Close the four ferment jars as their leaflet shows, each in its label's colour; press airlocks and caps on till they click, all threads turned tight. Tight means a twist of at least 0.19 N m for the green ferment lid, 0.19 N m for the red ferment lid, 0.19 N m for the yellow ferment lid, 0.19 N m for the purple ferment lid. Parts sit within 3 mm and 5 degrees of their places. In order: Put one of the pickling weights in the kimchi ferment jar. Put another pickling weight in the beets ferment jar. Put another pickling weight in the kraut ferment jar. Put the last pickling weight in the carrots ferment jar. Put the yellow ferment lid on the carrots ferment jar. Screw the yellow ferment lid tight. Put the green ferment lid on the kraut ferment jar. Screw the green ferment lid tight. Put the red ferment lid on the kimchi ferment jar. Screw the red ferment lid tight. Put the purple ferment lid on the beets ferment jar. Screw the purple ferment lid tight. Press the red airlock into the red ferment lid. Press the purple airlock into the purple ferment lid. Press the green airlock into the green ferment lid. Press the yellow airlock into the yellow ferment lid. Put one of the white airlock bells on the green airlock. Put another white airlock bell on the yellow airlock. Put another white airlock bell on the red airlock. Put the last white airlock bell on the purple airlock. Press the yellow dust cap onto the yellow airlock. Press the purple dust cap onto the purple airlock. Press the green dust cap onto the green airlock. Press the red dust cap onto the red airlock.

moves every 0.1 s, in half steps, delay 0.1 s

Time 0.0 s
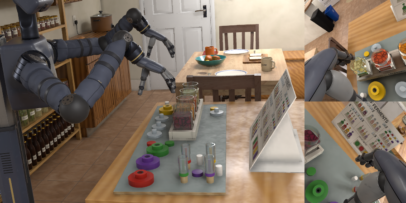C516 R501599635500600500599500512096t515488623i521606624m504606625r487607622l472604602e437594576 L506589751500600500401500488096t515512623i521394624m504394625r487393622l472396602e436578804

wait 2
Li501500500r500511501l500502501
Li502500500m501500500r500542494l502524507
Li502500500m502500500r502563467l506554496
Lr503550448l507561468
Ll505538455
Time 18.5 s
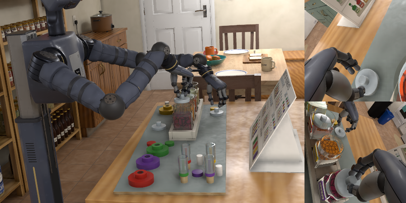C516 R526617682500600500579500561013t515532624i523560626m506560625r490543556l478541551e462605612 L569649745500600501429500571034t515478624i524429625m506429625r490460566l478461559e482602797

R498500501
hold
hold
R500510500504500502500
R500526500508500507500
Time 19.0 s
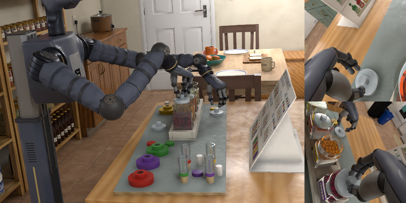C516 R526618682499600501579500561013t515532624i523560626m506560625r490543556l478541551e461606612 L569649745500600500429500571034t515478624i524429625m506429625r490460566l478461559e482602797

R500540500
R499548498
R499544498
R499532498
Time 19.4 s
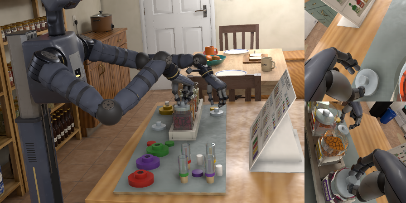C516 R526628682497600503579500561013t515532624i523560626m506560625r490543556l478541551e458611611 L569649745500600501429500571034t515478624i524429625m506429625r490460566l478461559e482602797

R500516500
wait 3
R500500500
hold
hold
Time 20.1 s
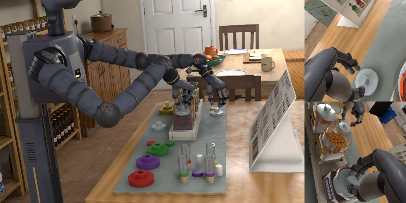C516 R526630682497600503579500561013t515532624i523560626m506559625r490543556l478541551e458612611 L569649745500600501429500571034t515478624i524429625m506429625r490460566l478461559e482602797

hold
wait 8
R500496500t501514496i499492497m500494498 L500516500t500495500i500505500m501505500
R500490500t500504499i500498499m500498499 L499532498498498501500
R500480500t500499500i500501500m500501500 L499528498i500505500m500505500
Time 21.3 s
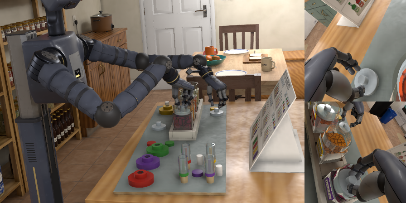C516 R526629682497600503579500561014t515531624i524560626m506560625r490543556l478541551e458611611 L569653745500600500429500570027t515474624i524433625m507432625r490460566l478461559e482604797

R497468502t500498500i499502500m500502500 L500514500t500496500i500505500m500505500
R490454510t500497500i499503500m500503500 L500506500t500496500i500505500m500505500
R481448521500498500500t500496500i500505500m500505500 Lt500496500i500505500m500505500
R461474541500496500500t500493500i500509500m500509500r500499502l501498503 Lt500496500i500505500m500505500
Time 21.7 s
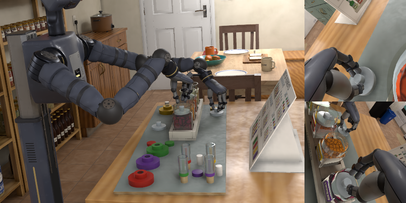C516 R524620684497600503579500561021t514528624i523564626m506564625r490543556l478541551e461608612 L569655745500600500429500570017t515471624i524438626m507438625r490460566l478461559e482604796

R443508560497492500500r500498506l500498505 Lt500501500i500502500m500501500
R432540572496490498500r500499504l500499504 Lt501492498i499504498m500503498r500500499
R430560576498490497500r500497504l500500502 Lt502484495i499507497m499507496r500500497l501499498
R432574572499490498500m501501500r500499505l500500502 Lt502478492i498510496m499509495
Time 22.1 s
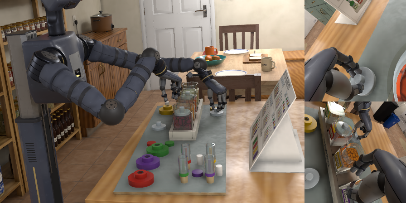C516 R510627698499600501575500566033t514522624i523571626m506571625r490541561l478540556e460614617 L569655745500600500429500570015t515469624i524440625m506440625r490460565l479461559e482604796

R439582564499492498500i501500500 Lt502480493m499509496r500500497l501499497
R455584549499492498500r500501503 Lt502480493i498511496r500500497
R470578529499494498500l501500502 L500496500l500500498
R486560514r500500501 L500482500r500500497l500500498
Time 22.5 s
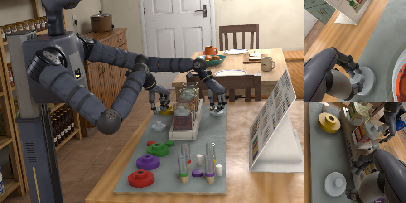C516 R500644709500600500571500570034t514522624i524571626m507571625r490540565l478539558e455623621 L569655745500600500429500570013t515468624i524440625m506440624r490460561l479460556e482604796

R495538504 L500464500l500500498e503480510
R500516500l500500501 L497432502r500499497l500499498e505466519
R499504498 L491404507
L484384515500498500500r500499498l500499498
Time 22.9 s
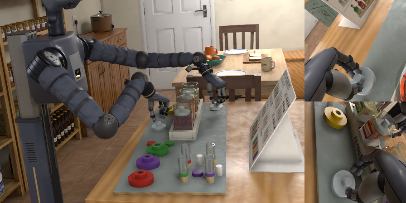C516 R499650709500600500571500571034t514522624i524571626m507571625r490540566l479539559e453626621 L568641745500600500429500570013t515468624i524440625m506440624r490459558l478459553e482598800

L473380527
L455390543500498500500
L439406558500498500500r499499499l500499499
L423432574500496500500
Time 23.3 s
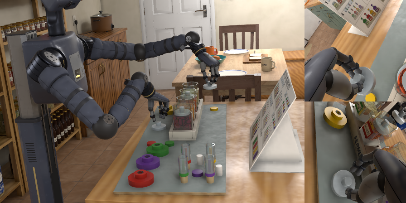C516 R499650709500600500571500571034t514522624i524571626m507571625r490540566l479539559e453626621 L559618754501600500427500569013t515468624i524440625m506440624r490458557l478459552e477590812

L415456580e429476587
L423484574500498503500
L438506560
L463522534
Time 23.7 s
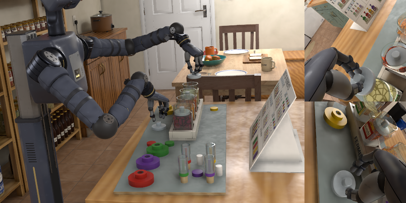C516 R499649709500600500571500571034t514522624i524571626m507571625r490540566l479539559e453626621 L543613769501600500426501567013t515468624i524440625m505440624r490458556l478458551e462587828

L486526514
L497518502
R500500500
hold
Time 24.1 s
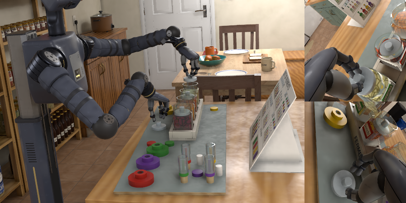C516 R499649709500600500571500571034t514522624i524571626m507571625r490540566l479539559e453626621 L541617771500600500426500567013t515468624i524440625m505440624r490458556l478458551e459587830

hold
L498512501498500501500
L498528501497500502500
L498542501
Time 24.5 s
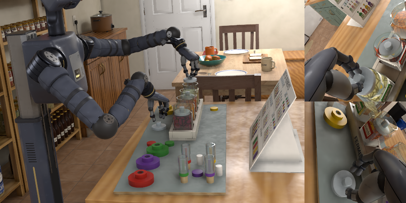C516 R499649709500600500571500571034t514522624i524571626m507571625r490540566l479539559e453626621 L541620771499600499426500567013t515468624i524440625m505440624r490458556l478458551e459588830

L498548501
L498544501
L497532500
L499516498
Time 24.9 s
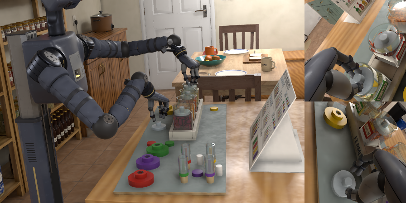C516 R499649709500600500571500571034t514522624i524571626m507571625r490540566l479539559e453626621 L540629771499600498426500567013t515468624i524440625m505440624r490458556l478458551e457591830

hold
hold
hold
Lt501481493m500508497r500499499
hold
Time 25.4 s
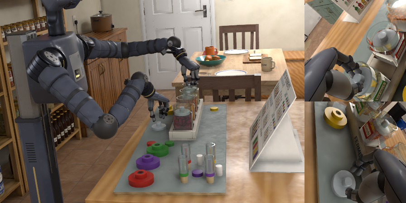C516 R499649709500600500571500571034t514522624i524571626m507571625r490540566l479539559e453626621 L540630771499600499426500567013t515468624i524440625m506440625r490458556l478458551e457591830

hold
hold
hold
hold
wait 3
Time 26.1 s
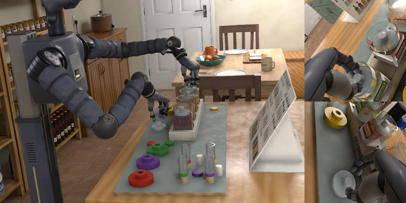C516 R499649709500600500571500571034t514522624i524571626m507571625r490540566l479539559e453626621 L540630771499600498426500567013t514468623i524440625m506440625r490457556l478458551e457591830

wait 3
R500516500t501504500i500495500m500496500 L500496500t502486496i498509497m500507497
R500528500t501505500i500494500m500495500 L500490500t501495499i499503499m500502499
R500526500i500494500e495502497 L500478500t500501500i500499500m500499500
R500514500t500504500i500494500m500495500 L496464498t500502500i500498500m500498500
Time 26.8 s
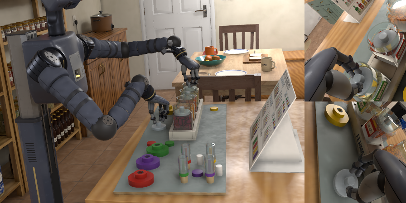C516 R499654710500600500571500571025t515526624i524566626m507567625r490540566l479539559e451627621 L540628771499600498426500567015t514469624i524439625m506439625r490457556l478458551e457590830

Rt500504500i500494500m500495500 L485442497500492500500t500503500i500497500m500497500
Rt500504500i500494500m500495500 L466430496500482500500t500503500i500496500m500496500
R499500498t500504500i500494500m500495500 L434444494502468499500t501511500i500488500m500487500r500502504l501502503
Rt500499500i499498499m500495500 L404474489502458499500t501518500i500481500m500481500r500501503l500501503
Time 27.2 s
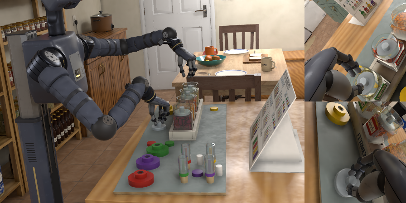C516 R499655710500600500571500571016t515529625i525560626m507561625r490540566l479539559e451627621 L533615770500600499418500557026t514474624i524433625m506433625r490458556l478459552e453585834

Rm500498500 L399518488501454502500r500502506l501502505
Rt500509498i498493498m499497499r500500499l500500499 L410556490501452502500l500501503
Rt501517495i499491497m499496497r500500497l500500497 L434592491501450502500
Rt502518495i499491497m499495497l501500497 L457612494500450500500r500500502l500500502
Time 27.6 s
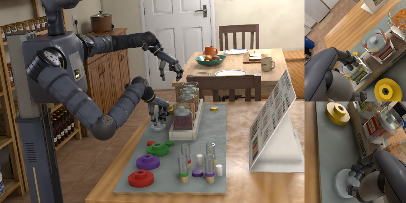C516 R499654710500600500571500571014t515530624i524559626m506559625r490540565l478539558e451627621 L514626768500600500403500524057t515489624i524417625m506417625r490460562l478460556e442583839

Rt502517495i499491497m500495497r500500497 L476612496500458500500r500500502
R500496500r500500497l501501498 L489598499500468500500r500500502e514538486
R500484500m500495498l500500498 L496570498500482500500r500500502l501500502e513524490
R501464502500498500500r500500497l500500498 L499542498r500500502
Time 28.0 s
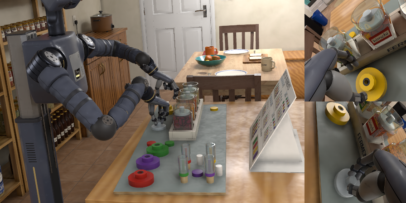C516 R499653709500600500571500571013t515531624i525559626m506559625r490540561l479540555e452626621 L510646767500600500400500500057t515490624i524417625m506417625r490460565l478460558e444590837

R504428502i497490497r500500497l500500498 L500518500
R508400501m500494498l500501498
R520380502500498500500t503518494i497489496m500493497r500501497l500501498
R532376502500496500500t503520493i497487495m500492496l500501498
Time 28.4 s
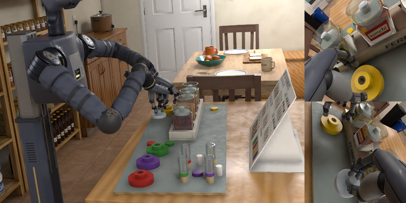C516 R502634710500600500570500571013t514531624i524559626m506559625r490540558l479541553e460618623 L510649767500600500400500500057t515490624i524417625m506417625r490460566l479461559e445590837

R555382502t503521493m499491496
R574396503498498501500r499501499l500501499
R592420506500496500500
R600450507
